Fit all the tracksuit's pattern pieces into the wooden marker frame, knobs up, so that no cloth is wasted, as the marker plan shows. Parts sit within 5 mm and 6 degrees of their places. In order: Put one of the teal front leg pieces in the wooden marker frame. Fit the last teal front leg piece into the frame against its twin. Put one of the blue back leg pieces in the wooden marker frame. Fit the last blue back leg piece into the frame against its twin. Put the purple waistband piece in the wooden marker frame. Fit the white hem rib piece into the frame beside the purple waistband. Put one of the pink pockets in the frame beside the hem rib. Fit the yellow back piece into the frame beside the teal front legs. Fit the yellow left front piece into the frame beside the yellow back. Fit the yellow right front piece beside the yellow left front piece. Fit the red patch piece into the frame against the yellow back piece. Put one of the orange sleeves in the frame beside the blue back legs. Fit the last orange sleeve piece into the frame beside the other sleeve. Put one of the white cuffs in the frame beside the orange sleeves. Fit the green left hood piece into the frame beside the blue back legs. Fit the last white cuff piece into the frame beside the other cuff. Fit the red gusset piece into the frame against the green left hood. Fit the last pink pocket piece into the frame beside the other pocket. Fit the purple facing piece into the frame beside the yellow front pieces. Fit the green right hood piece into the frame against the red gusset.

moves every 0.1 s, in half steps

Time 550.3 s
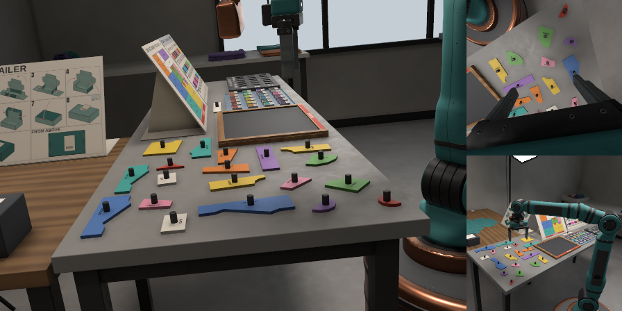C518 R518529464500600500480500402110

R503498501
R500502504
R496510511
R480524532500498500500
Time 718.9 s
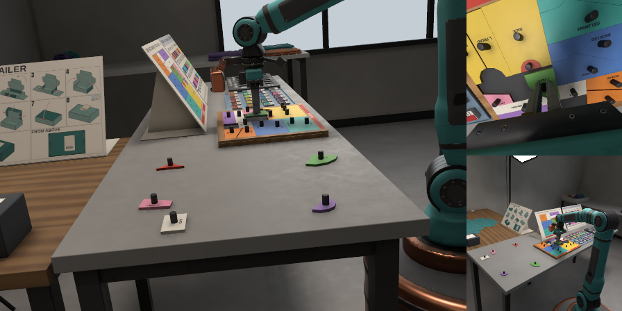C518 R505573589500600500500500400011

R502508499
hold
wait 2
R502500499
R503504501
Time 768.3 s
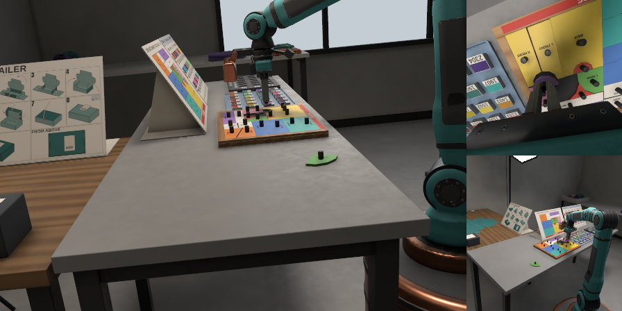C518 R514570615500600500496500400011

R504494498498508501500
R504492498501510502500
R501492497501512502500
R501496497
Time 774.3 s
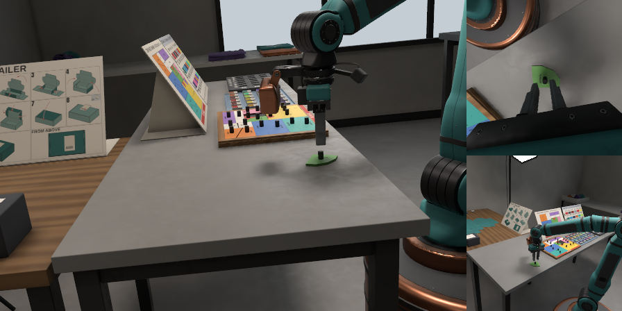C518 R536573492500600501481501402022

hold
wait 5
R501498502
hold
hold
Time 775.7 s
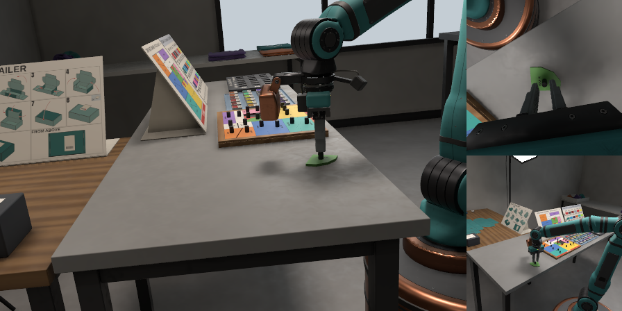C518 R535577492500600500481500402022

R501526502
R501518502
hold
hold
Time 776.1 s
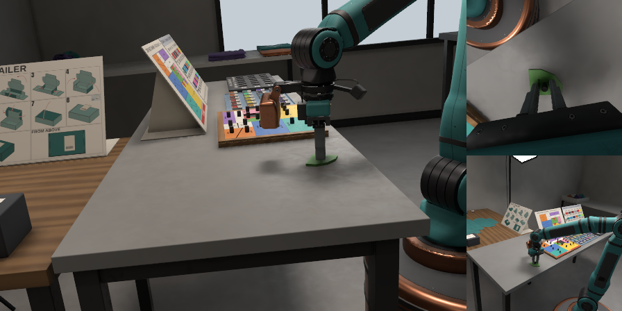C518 R535581493500600500481500402022

R502498499
R502498499500500500478
hold
hold
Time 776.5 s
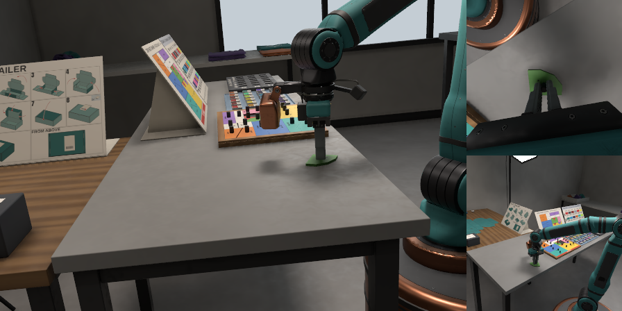C518 R535581492500600500481500402011

hold
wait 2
R503478501
R502456504
R497428517498504501500
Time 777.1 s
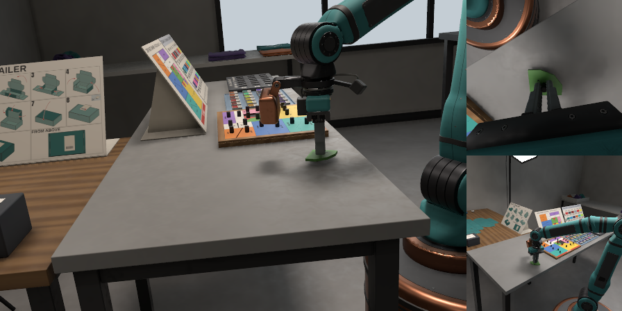C518 R535577493500600500481500402011

R493416537500510500500
R483422570500520500500
R474442603500530500500
R467468631500538500500
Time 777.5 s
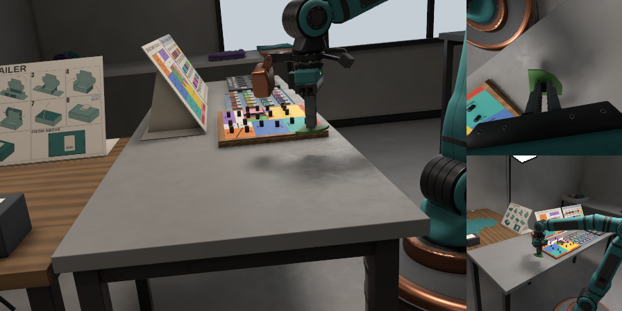C518 R532565505500600499468499405011

R464486646503542501500
R461496654503544501500
R460498657504544500500
R461500659503544501500
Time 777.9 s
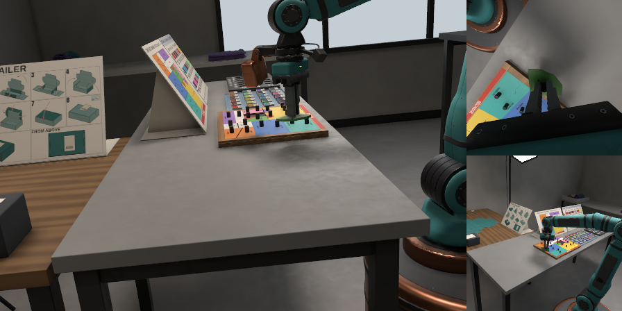C518 R524564531500600499445499417011

R461500659504544500500
R461500659503544501500
R460500657502544499500
R460500657502544499500
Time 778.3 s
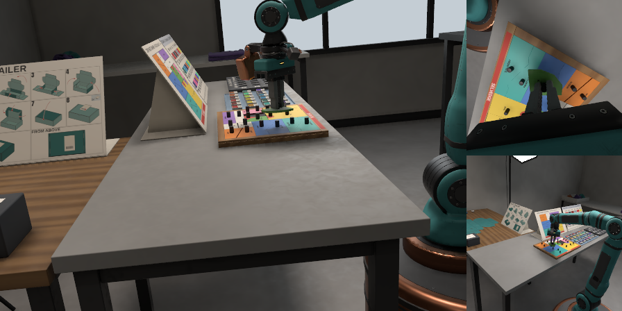C518 R517564558500600498425499434011

R460500657504544498500
R460498657504544500500
R460500657504544500500
R462502651503544501500
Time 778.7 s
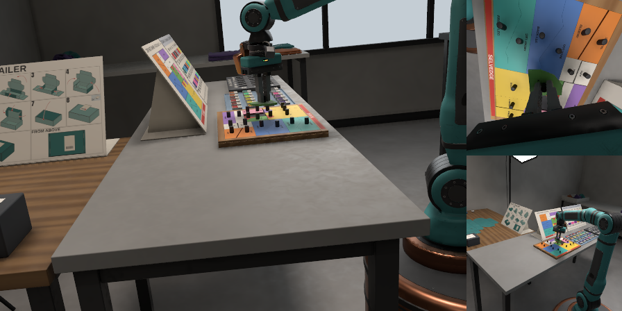C518 R510563584500600499410500456011

R464504642503540501500
R472512613502532499500
R482518582502524499500
R489524545
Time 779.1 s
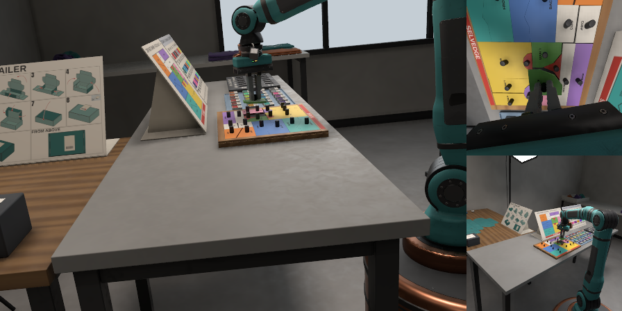C518 R505566603500600499404500474011

R494524520
R498522505
R501516502
R502510499
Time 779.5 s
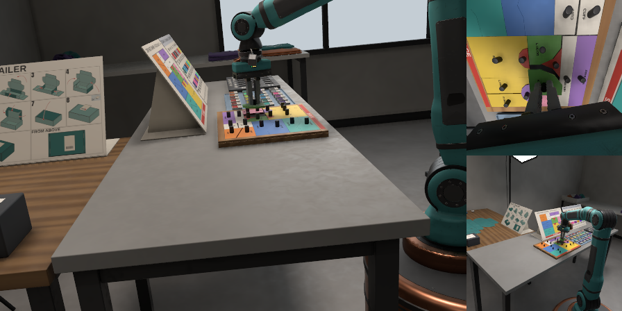C518 R504570605500600500403500475011

hold
hold
hold
R502498499
hold
hold
R501498497
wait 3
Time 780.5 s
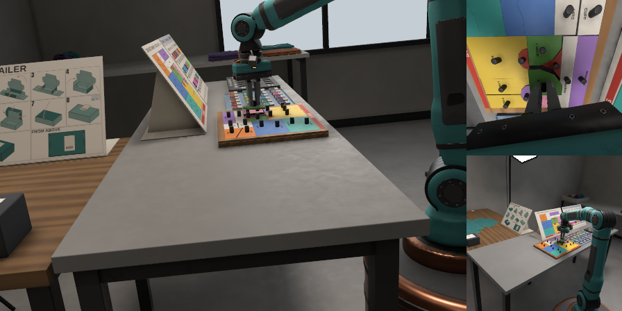C518 R504570605500600500403500475011

R503504496500500500505
R503510496
R503516496
R501516497
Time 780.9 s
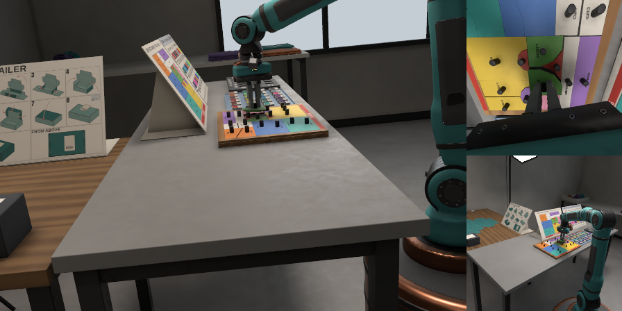C518 R504573604500600500403500475011

R502512499
R502508499
hold
hold
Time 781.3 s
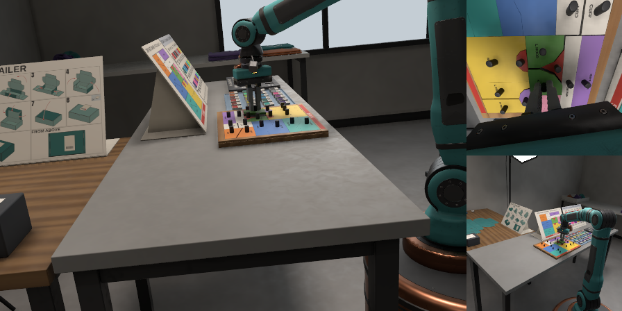C518 R504574604500600500403500475011

hold
R502500499
R502502499501502502500
R502508499
R502510499
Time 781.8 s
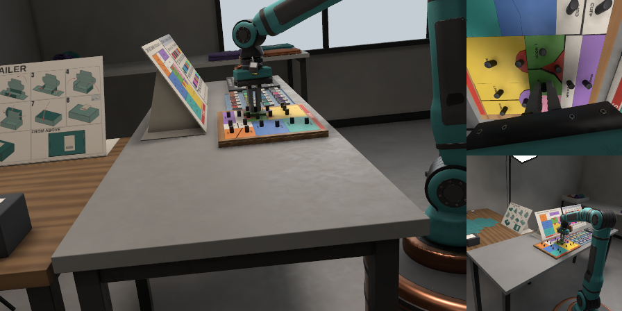C518 R505575604500600500403500476011

R502510499500500500500
R502506499
R502504499
R502502499
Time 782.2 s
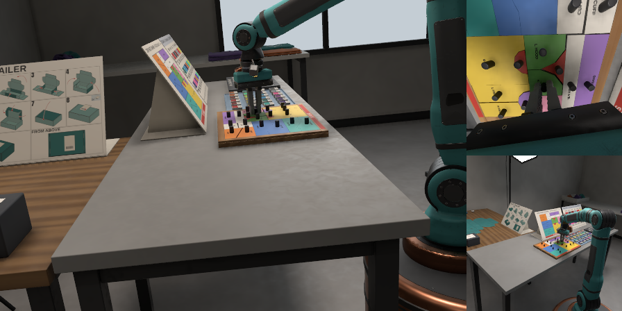C518 R505577604500600500403500475011

hold
hold
hold
R502498499500500500511
hold
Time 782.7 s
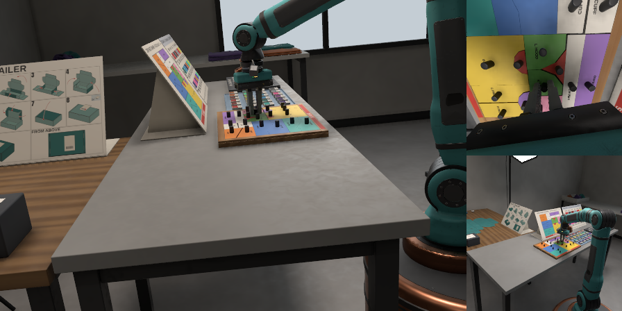C518 R505577604500600500403500475022

hold
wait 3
R502488499
R501476497
R501454497
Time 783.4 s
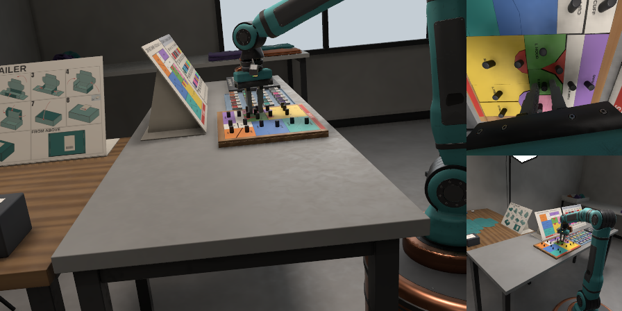C518 R505576604500600500403500475022

R502436495500500500540
R508418480500500500540
R517404461500500500540
R532394427500500500540
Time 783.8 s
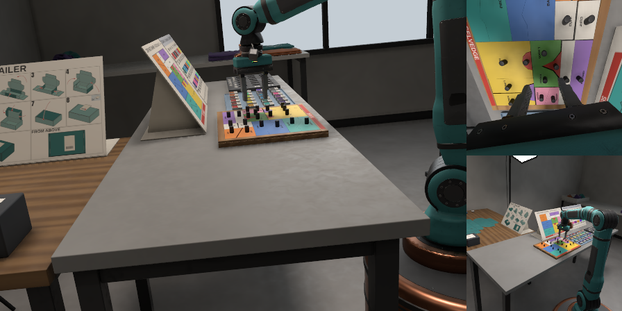C518 R506564602500600500403500475062

R542390398500500500540
R550390374500500500528
R555396360
R557406355
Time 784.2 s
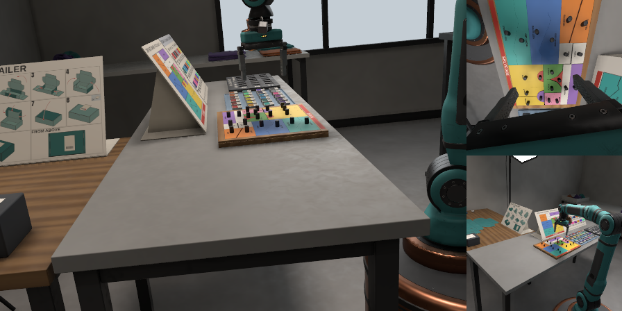C518 R513545582500600501403500476110

R558420357
R552442373
R545462394
R532480427
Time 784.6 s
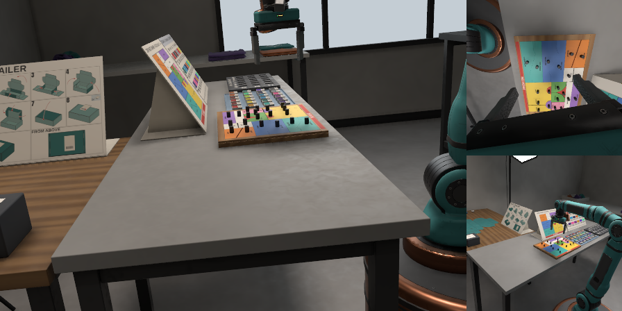C518 R522534560500600501403500476110

R519492456
hold
R505500491
R503498496
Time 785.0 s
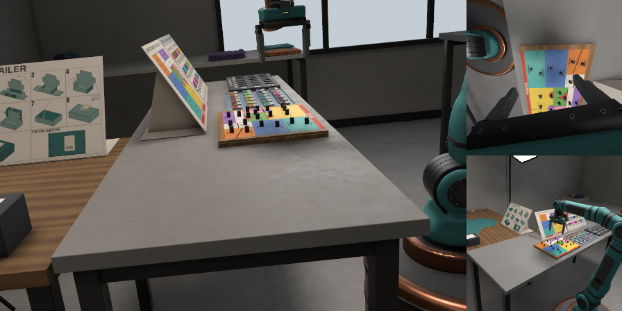C518 R525533555500600500403500476110

hold
hold
hold
hold
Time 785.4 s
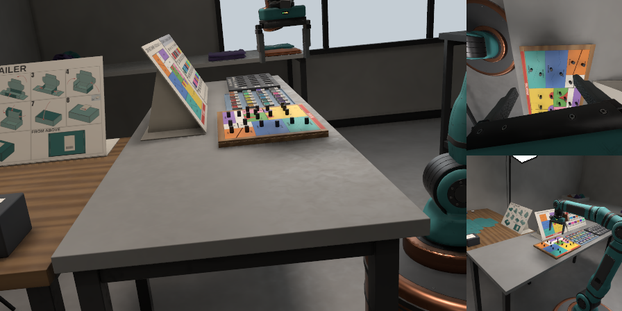C518 R525533555500600500403500476110

hold
hold
hold
hold
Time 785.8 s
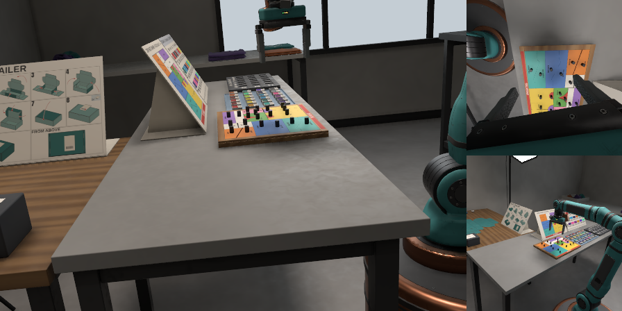C518 R525533555500600500403500476110

done
